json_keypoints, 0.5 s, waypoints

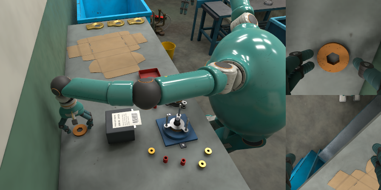R 400 -258 272, 0 0 -100, 0 100 0, 126, tips 0 -75 146, 12 74 147, -12 74 147. L 539 577 26, -1 0 -100, 62 78 -1, 66, tips 0 42 146, 12 -41 147, -12 -41 147. Base. Camera 41 887 715, 36 -62 -70, -87 -49 -1
{"right": {"points": [399.6, -258.3, 391.8, 399.5, -331.3, 271.8, 399.7, -185.2, 271.8], "thumb": [0.0, -74.9, 145.6], "index": [11.5, 73.7, 146.7], "middle": [-11.5, 73.7, 146.7]}, "left": {"points": [540.9, 577.5, 145.7, 566.2, 610.9, 25.3, 512.5, 543.7, 26.1], "thumb": [0.0, 42.1, 145.5], "index": [11.5, -41.4, 146.9], "middle": [-11.5, -40.6, 146.6]}, "base": [0.0, 0.0, 0.000]}

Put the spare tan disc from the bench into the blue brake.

{"right": {"points": [400.6, -259.2, 391.7, 399.8, -331.8, 271.4, 400.1, -185.7, 272.0]}, "left": {"points": [541.4, 577.1, 132.7, 560.6, 602.8, 12.4, 519.2, 550.9, 13.0], "thumb": [0.0, 29.8, 144.0], "index": [11.5, -30.9, 145.7], "middle": [-11.5, -30.5, 145.5]}}
